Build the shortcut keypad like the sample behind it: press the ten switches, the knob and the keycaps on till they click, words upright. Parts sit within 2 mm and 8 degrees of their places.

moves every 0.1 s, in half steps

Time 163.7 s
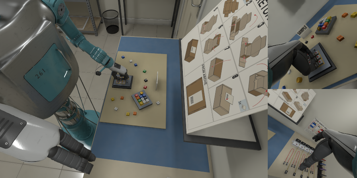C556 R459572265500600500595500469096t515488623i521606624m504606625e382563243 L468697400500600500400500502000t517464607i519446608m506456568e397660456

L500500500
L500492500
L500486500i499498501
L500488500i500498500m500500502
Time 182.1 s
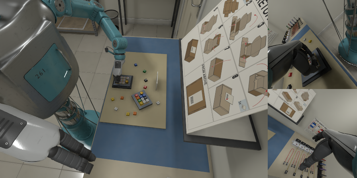C556 R459572265500600500595500469096t515488623i521606624m504606625e382563243 L464696400500600500508500600007t518469606i518438608m507457567e430631481

L500486500t500499500m500500504
L500480500m500499505
L500484500m500499504
Lm500499503
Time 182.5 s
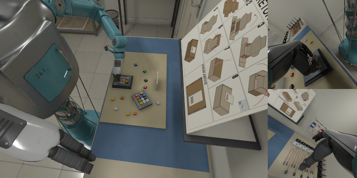C556 R459572265500600500595500469096t515488623i521606624m504606625e382563243 L464693400500600500508500600006t518469606i518438608m507457572e431629481

hold
hold
L500502500t500495500i501506500
L499504498
hold
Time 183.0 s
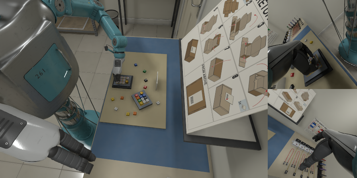C556 R459572265500600500595500469096t515488623i521606624m504606625e382563243 L464693400500600500508500600001t518465606i519442608m507456574e431629481

L500504500
Lt500499500
L500502500t500501498i500503498
L500502500t500501500i499500500
